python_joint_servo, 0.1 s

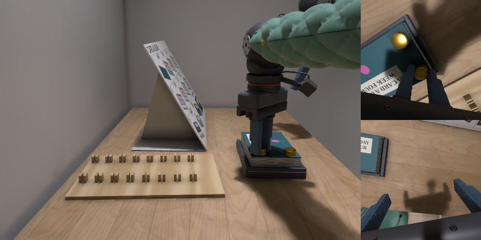R joints -13 10 -1 135 7 -101 166, 505 -281 963, 34 -3 -94, 34 -93 15, 110. L joints 48 28 -83 103 51 -85 32, 609 -6 860, 0 0 -100, 68 73 0, 23. Torso joints 914. Base. Camera 732 635 1092, 7 -96 -26, -100 -6 -1
right.servo_j([-0.230, 0.181, -0.016, 2.354, 0.115, -1.764, 2.894])
right.gripper.move(0.110)
left.servo_j([0.846, 0.491, -1.457, 1.799, 0.895, -1.478, 0.551])
left.gripper.move(0.023)
torso.move(0.914)
base.move(0.000, 0.000, 0.000)

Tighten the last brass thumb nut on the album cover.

right.servo_j([-0.229, 0.181, -0.015, 2.356, 0.116, -1.768, 2.894])
left.servo_j([0.926, 0.497, -1.555, 1.800, 0.947, -1.420, 0.116])
left.gripper.move(0.000)
torso.move(0.913)
